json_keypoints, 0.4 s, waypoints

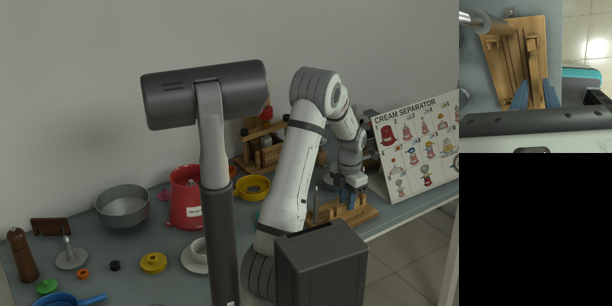R 366 -391 80, 0 0 -100, -99 -15 0, 24. Base. Camera -739 355 1065, 81 -28 -52, -36 -93 -6
{"arm": {"points": [365.8, -390.8, 199.8, 387.1, -387.5, 79.7, 344.1, -394.0, 79.8]}, "base": [0.0, 0.0, 0.000]}

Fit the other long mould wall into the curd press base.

{"arm": {"points": [413.7, -419.8, 328.6, 433.7, -426.5, 208.5, 390.7, -432.6, 209.6]}, "base": [0.2, 0.0, 0.000]}
